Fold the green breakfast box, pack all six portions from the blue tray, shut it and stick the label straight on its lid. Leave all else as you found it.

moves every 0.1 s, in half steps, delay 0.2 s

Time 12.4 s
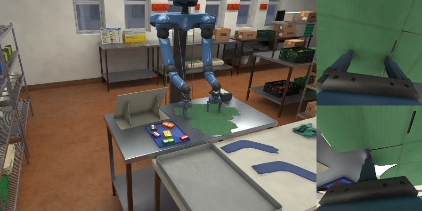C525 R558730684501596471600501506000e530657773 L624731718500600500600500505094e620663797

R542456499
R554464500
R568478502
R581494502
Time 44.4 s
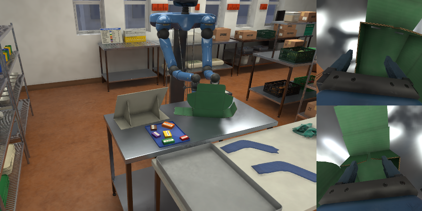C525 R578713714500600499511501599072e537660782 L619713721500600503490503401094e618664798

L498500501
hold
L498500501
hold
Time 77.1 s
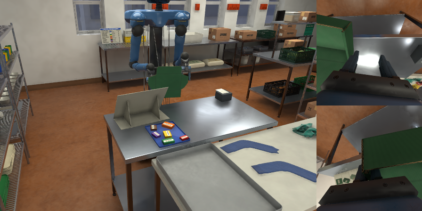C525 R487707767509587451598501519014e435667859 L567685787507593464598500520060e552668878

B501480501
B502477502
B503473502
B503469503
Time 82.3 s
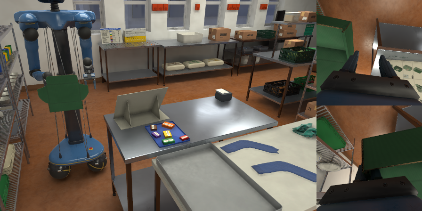C525 R282706688516587453595500532014e218667773 L358685719512593465595500532060e332668807

B510496505
B511495506
B513495506
B515494506
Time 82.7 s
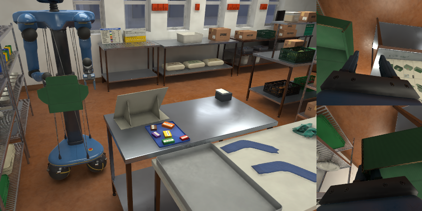C525 R283707684516587453594500533014e218667769 L359685716512593465594500534060e331668804

B517493507
B518492509
B520492510
B522491510
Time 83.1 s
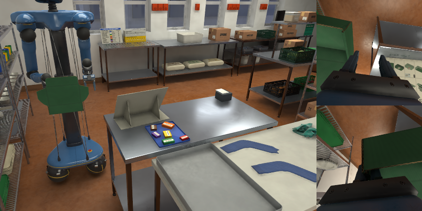C525 R285706677517587453594500535014e218667760 L360685710513593465593500536060e331668798

B524491510
B525490511
B526490512
B528489513
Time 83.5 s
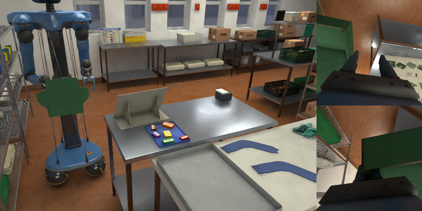C525 R288707666519587454592500538014e219667748 L362685702514593466592500538060e330668789

B530488514
B531487515
B532487515
B533487515
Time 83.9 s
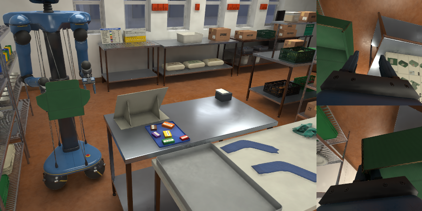C525 R293706653521587455591500542014e220667732 L365685692516593466591500542060e330668778

B535486516
B536486516
B537486517
B538485518
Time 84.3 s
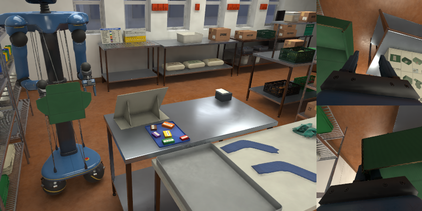C525 R299707637523587456589500546014e222667714 L369685680517593467588500547060e329668765

B539484518
B540484518
B541484519
B542484519
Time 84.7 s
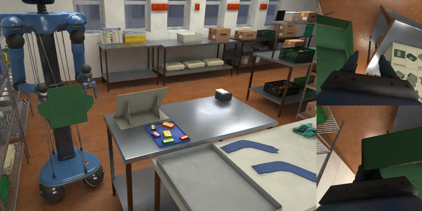C525 R307707620525587457586500551014e226667692 L375685666519593468586500551060e330668749

B543484519
B543483520
B543483520
B544483520
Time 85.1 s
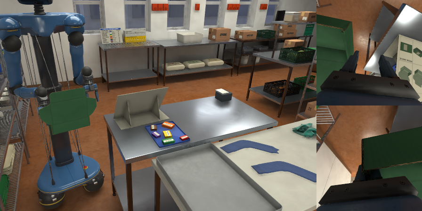C525 R316707602528587459583500556014e231667669 L381685652521593469583500556060e332668732

B545482520
B545482521
B545482521
B546482521
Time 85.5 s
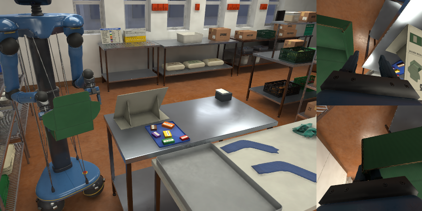C525 R328707583530587461579500561014e238667646 L389685637523593471579500562060e335668715

B546482521
B545483521
B545483521
B545482521
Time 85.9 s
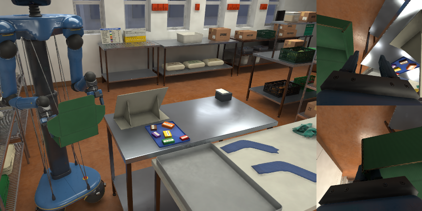C525 R341707565533587463575500566014e247667621 L398685623525593472575500567060e339668696

B545482521
B545482520
B545483520
B545483521
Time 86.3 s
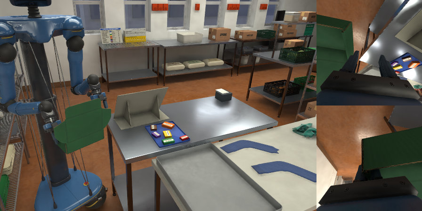C525 R354707548535587465570500571014e258667598 L408685610526593474570500571060e344668679

B544483520
B543483520
B543483520
B542483519
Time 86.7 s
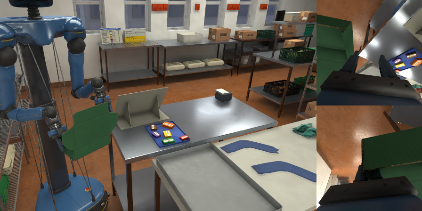C525 R369707532537587467566500575014e270667576 L419685597528593476565500576060e351668662

B541484518
B540484519
B540484519
B539485518
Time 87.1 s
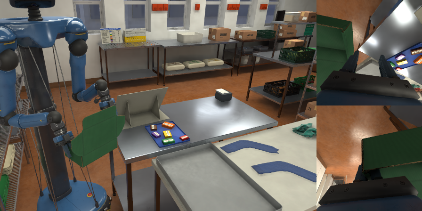C525 R384707517539587469561500579014e282667555 L430685585529593477561500579060e358668646

B537486517
B536486516
B535486516
B534486516
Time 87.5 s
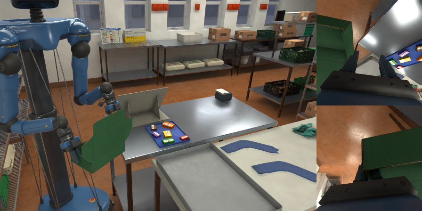C525 R398707505541587472557500582014e295667537 L440685576530593479556500583060e365668632

B533487515
B532488514
B530488514
B528488513
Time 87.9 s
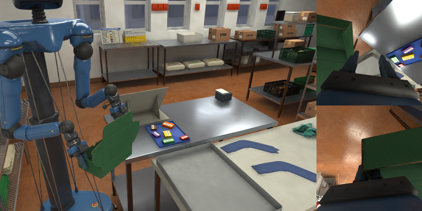C525 R411707495542587474553500585014e306667522 L450685567532593480552500585060e372668620

B527489512
B526490512
B524490511
B522491510
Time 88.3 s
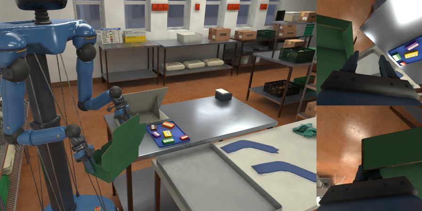C525 R422707487543587475549500587014e317667509 L458685561532593482549500587060e379668610

B521492510
B519492509
B518493508
B516494507
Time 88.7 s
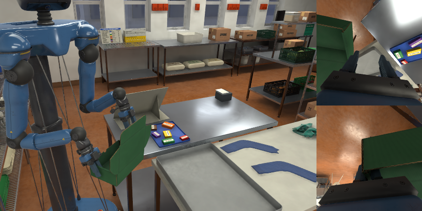C525 R431707481544587477546500589014e326667500 L465685556533593483546500589060e384668603

B514494506
B512495506
B510496505
B508497504
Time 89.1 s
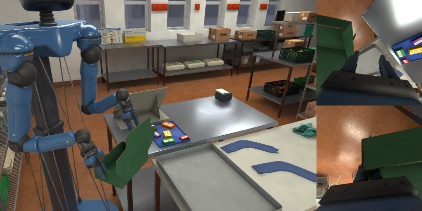C525 R438707477544587478544500590014e332667493 L470685553533593483544500590060e388668597

B507497503
B505498502
B503499502
hold
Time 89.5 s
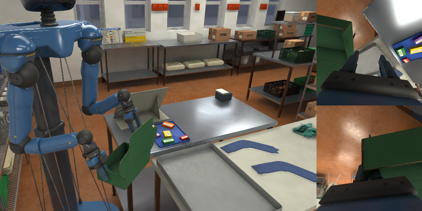C525 R441707475545587478543500590014e335667490 L472685551533593484543500590060e390668595

hold
hold
R538504510500496500500 L541506533504502509509
R579508519500490500500 L583516563509504518500
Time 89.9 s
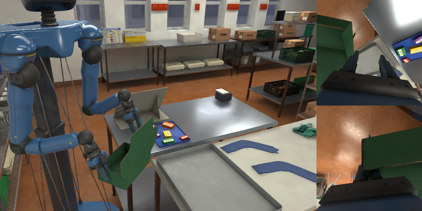C525 R442707475545587478543500590014e336667489 L473685551533593484543500590060e391668594

R596510521502488499500 L604520573510506515500
R596512521502488499500 L607520574508506512500
R592510523502488499500 L601516577509504509500
R589506525501488497500 L593514578508506507500
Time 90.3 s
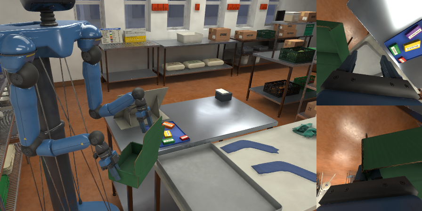C525 R458709479546587482537500593014e349669488 L490689564524596488546500589069e404670586

R586506524501490497500 L590516580510510511500
R585506522502490499500 L583522586513518513500
R590508522502488499500 L566536595514540515500
R592510523502488499500 L543550604514562515500
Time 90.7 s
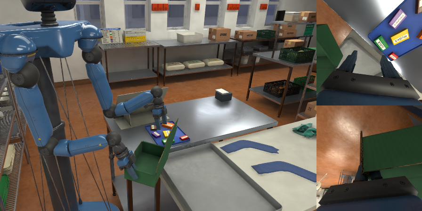C525 R478711484547587485529500596014e369669489 L510693582515599493552498585069e426668586

R592508523501488497500 L523556607513578513500
R582506521501490497500 L510562605510582511500
R547502512 L501580582504568504500
R513498504502498499500 L499588556503546501500
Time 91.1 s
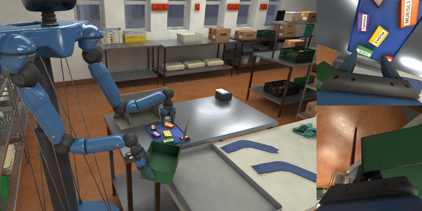C525 R499714489548587490520500598014e388665490 L519704604501600498587500550069e440663591

L497558529502524499500
L497518508
hold
hold
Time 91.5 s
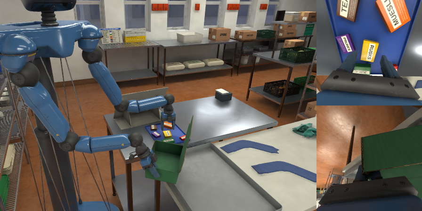C525 R502714491549587491519500598014e394663491 L519718615499600499597501523069e442662595

hold
hold
L500500500
L501500497
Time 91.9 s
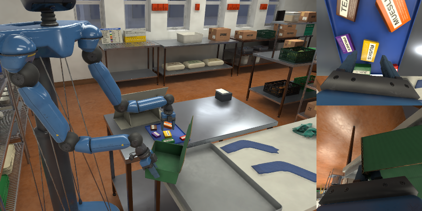C525 R502714490549587491519500598014e394663491 L519718615500600500597501523069e442662595

hold
hold
hold
hold
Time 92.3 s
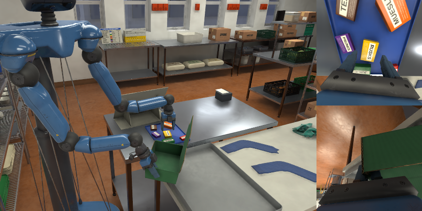C525 R502714490549587491519500598014e394663491 L519719614500600500597500523069e442662595

L499524503500502500500
L499548503500504500500
L500552500
L500542500
L500524500
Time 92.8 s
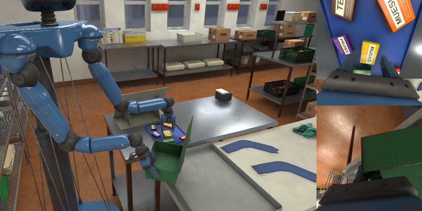C525 R502714490549587491519500598014e394663491 L519724615499600500598501521069e442662595

hold
hold
hold
hold
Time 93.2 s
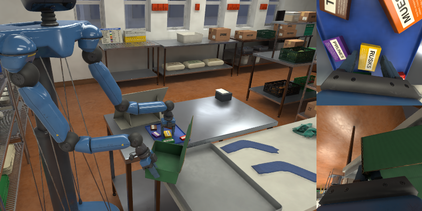C525 R502714490549587491519500598014e394663491 L519730615499600500598501521069e443662595

hold
L500500500500500500476
hold
hold
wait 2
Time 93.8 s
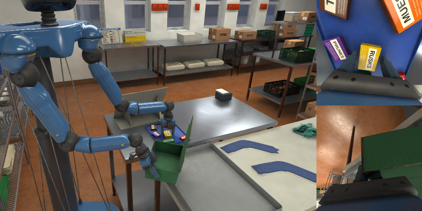C525 R502714490549587491519500598014e394663491 L519730615499600500598501521065e443662595

hold
L499472498
L500426496500498500500
L499400480500482500500
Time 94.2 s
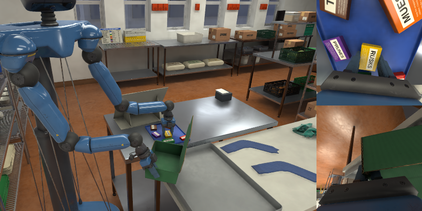C525 R502714490549587491519500598014e394663491 L519729615499600500598501521049e443662595

L494402454500460500500
L493414428499442498500
L494424413495430494500
L494434404491426491500
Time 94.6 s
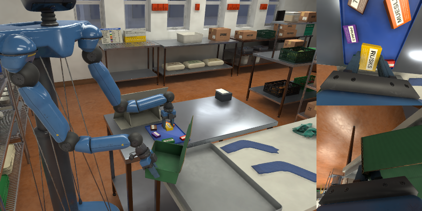C525 R502714491549587491519500598014e394663491 L519709608501600500591499541049e441663593

L493444398490430489500
L498458394492440493500
L500476388493454499500
L502490385496466500500
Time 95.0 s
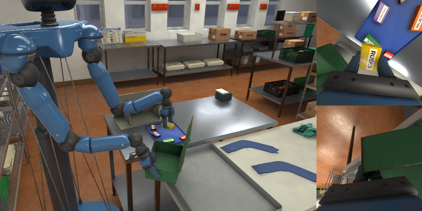C525 R502714490549587491519500598014e394663491 L518695586509600498558497582049e438664587

L504500384496474500500
L506502383497476504500
L506502383500476509500
L504508388502478513500
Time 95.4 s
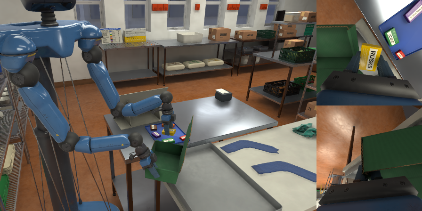C525 R502714490549587491519500598014e394663491 L519694561509600497535499594049e440663580

L503518400502480513500
L502538428502486508500
L499562467500494504500
L499574494
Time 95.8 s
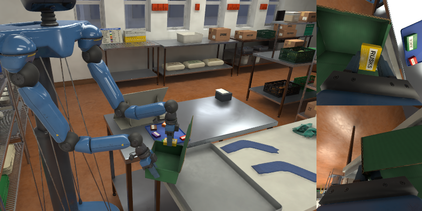C525 R502714490549587491519500598014e394663491 L520697538501600500520500598049e448658569

L500576504
L500566504
L498548501
L500528500
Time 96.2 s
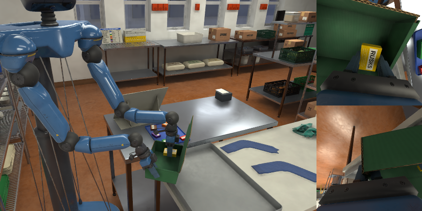C525 R502714490549587491519500598014e394663491 L520713536499600500518500598049e448658568

L500510500
hold
hold
hold
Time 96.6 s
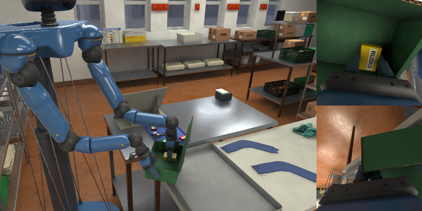C525 R502714490549587491519500598014e394663491 L520718535500600500518500598049e447658568

L498500501
R500498500499500498500
R500496500499498494500
R500496500500498491500
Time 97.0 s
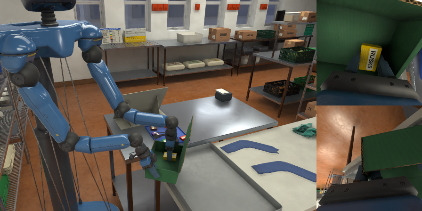C525 R502714490549587491519500598014e394663491 L520718536500600500518500598049e447658568

R500494500500500491500
R502492499501500493500
R500494500501498493500
R500496500501498493500
